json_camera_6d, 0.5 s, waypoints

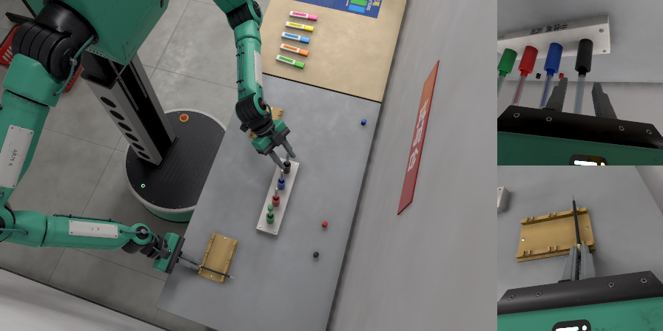R -163 305 1262, 77 47 44, -33 87 -36, 5. L 119 -18 1296, 54 71 45, 68 -68 25, 40. Base. Camera 2142, -4 -39 -92
{"right": {"position": [-0.163, 0.305, 1.262], "rotation": [0.552, -0.134, -0.823, -0.325, 0.874, -0.361], "gripper": 0.005}, "left": {"position": [0.119, -0.018, 1.296], "rotation": [-0.488, -0.170, 0.856, 0.684, -0.684, 0.254], "gripper": 0.040}, "base": [0.000, 0.000, 0.000]}

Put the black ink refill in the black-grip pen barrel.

{"right": {"position": [-0.158, 0.284, 1.237], "rotation": [0.534, -0.066, -0.843, -0.352, 0.889, -0.293], "gripper": 0.000}, "left": {"position": [0.104, -0.054, 1.301], "rotation": [-0.330, -0.319, 0.888, 0.765, -0.642, 0.053], "gripper": 0.040}, "base": [0.000, 0.000, 0.000]}
